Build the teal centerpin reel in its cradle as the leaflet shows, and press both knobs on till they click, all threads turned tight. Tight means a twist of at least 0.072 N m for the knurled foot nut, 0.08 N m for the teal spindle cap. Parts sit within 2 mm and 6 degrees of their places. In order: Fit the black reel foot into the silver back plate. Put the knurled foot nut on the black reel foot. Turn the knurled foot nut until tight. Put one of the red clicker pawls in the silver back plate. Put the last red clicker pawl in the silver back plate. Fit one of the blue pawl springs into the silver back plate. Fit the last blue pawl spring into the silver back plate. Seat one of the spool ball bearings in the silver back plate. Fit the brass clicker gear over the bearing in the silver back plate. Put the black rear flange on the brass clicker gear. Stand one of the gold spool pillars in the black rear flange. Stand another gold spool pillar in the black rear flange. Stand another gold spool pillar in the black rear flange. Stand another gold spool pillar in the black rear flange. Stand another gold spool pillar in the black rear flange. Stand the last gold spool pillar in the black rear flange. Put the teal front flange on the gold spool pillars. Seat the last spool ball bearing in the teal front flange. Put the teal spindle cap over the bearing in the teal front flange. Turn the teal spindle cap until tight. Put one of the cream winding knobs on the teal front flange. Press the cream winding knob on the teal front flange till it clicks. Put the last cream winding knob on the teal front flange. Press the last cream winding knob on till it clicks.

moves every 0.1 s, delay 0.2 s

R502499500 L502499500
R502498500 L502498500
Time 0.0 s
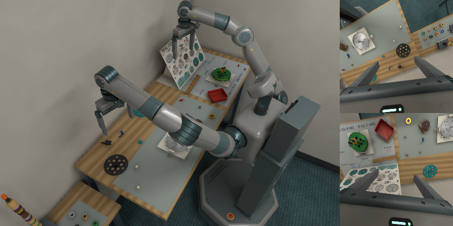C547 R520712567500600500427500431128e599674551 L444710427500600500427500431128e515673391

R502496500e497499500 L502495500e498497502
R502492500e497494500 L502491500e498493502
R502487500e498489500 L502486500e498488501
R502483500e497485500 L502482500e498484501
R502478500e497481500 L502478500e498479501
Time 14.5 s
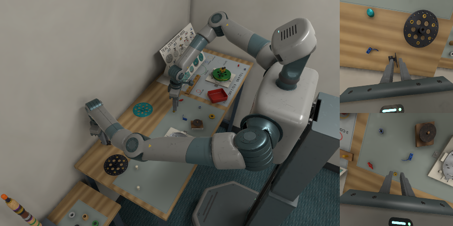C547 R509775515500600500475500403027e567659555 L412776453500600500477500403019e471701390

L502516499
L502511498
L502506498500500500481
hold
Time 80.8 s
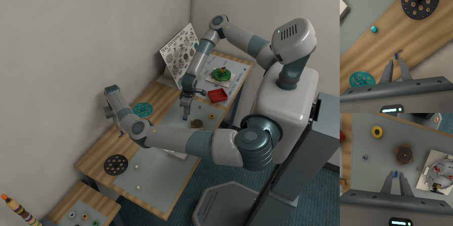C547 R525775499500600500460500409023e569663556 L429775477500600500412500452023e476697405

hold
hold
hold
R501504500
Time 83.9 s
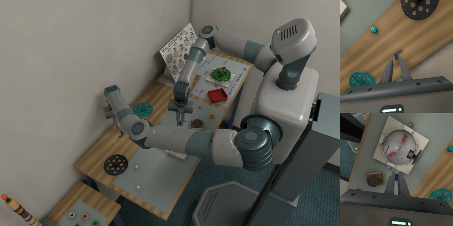C547 R514770476500600501404500527010e554672544 L429775477500600500412500452023e476698404

R488510472499543500500
R491513480500530500500
R495511488500517500500
hold
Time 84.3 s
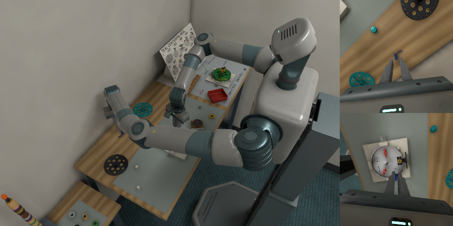C547 R509772467500600500436500577010e548678537 L429775476500600500412500452023e476697405

hold
hold
hold
hold
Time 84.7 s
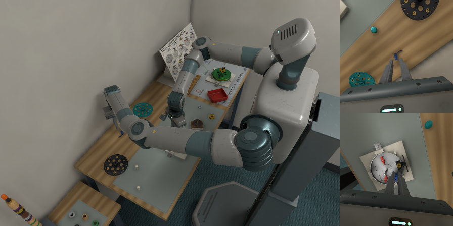C547 R508775464500600500448500585010e546682535 L429775477500600500412500452023e476697405

hold
hold
R502499501
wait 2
R501499500
hold
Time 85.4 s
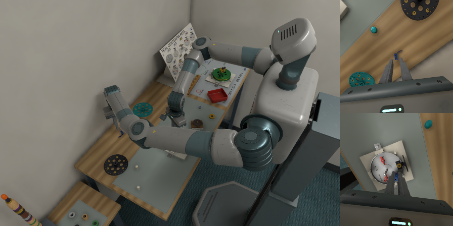C547 R508775464500600500448500585010e547682535 L429775476500600500412500452023e476697404

hold
R501501499500501500500 L501503499
R501504499 L501509500500499500500
R501507499 L501515500
R500509499 L502518500
R500510500 L502518499
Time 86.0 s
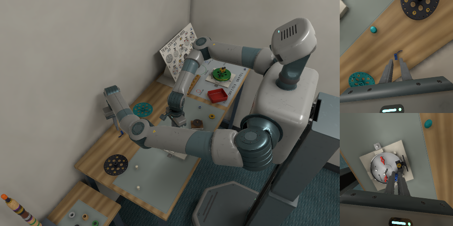C547 R508776464500600500448500586010e547682535 L429776477500600500412500452023e476698405

R501509500 L501517498
R501507500 L501511498
hold
L502501499500500500500
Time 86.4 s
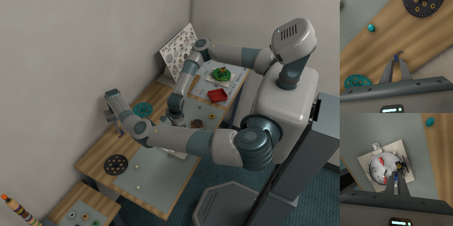C547 R508779464500600500448500586010e547684534 L429782477500600500413500451023e478700407

hold
hold
L501499499500500500477
hold
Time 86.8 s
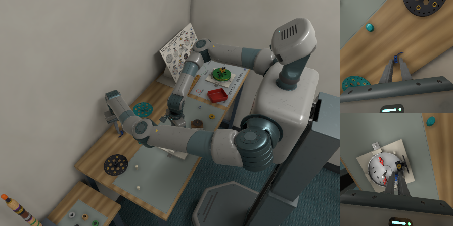C547 R508780464500600500448500586010e547685534 L429784477500600500413500451023e479700408

hold
L502498499
hold
hold
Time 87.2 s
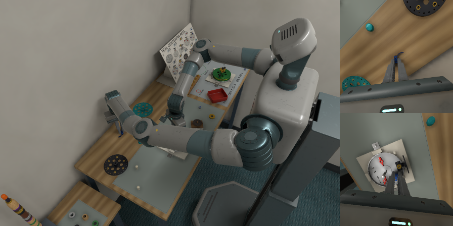C547 R508780464500600500448500586010e547685534 L429784477500600500413500451010e479700409

hold
R501500499500500500510
R501500499500500500506
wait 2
R501495501 L502494499
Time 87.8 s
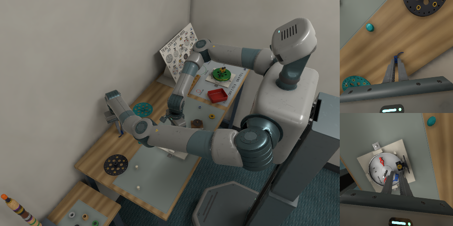C547 R508780464500600500448500586018e547685534 L429784477500600500413500451010e479700408

R501485501e498489501 L503486498500501500500
R506478508501502501500e503482509 L507476493500503500500
R515474522501505501500 L516467486500506500500
R525475537501508500500 L524462478500508500500
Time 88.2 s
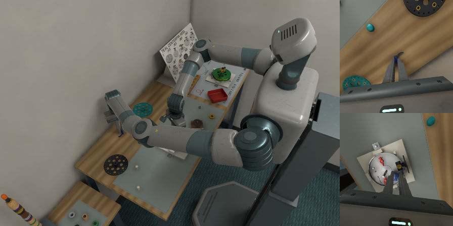C547 R508779464500600500448501586016e547684534 L429783477500600500413500451010e478700408

R534479550500511500500 L535461471500512500500e480499446
R540484558500514500500 L546462465500515499500
R545489566500518500512 L556465460499519499500
R549492571500521500500e574489551 L566468458499522498500
